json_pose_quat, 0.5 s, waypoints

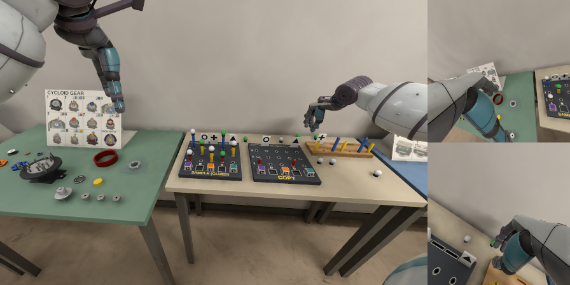R 614 -827 955, 5 -2 -100, 84 -54 5, 18, tips 21 39 153, 34 77 155, 9 78 154. L 717 -41 1208, 0 0 -100, -100 0 0, 119, tips 22 14 152, 30 -130 154, 6 -130 154. Base. Camera 229 -45 1351, 71 -42 -56, -50 -86 0
{"right": {"position": [0.614, -0.827, 0.955], "rotation": [0.021, 0.877, 0.479, 0.018], "gripper": 0.018, "thumb": [0.021, 0.039, 0.153], "index": [0.034, 0.077, 0.155], "middle": [0.009, 0.078, 0.154]}, "left": {"position": [0.717, -0.041, 1.208], "rotation": [0.001, 0.707, -0.707, -0.002], "gripper": 0.119, "thumb": [0.022, 0.014, 0.152], "index": [0.030, -0.130, 0.154], "middle": [0.006, -0.130, 0.154]}, "base": [0.000, 0.000, 0.000]}

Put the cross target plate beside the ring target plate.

{"right": {"position": [0.587, -0.909, 0.933], "rotation": [0.014, 0.883, 0.469, 0.009]}}
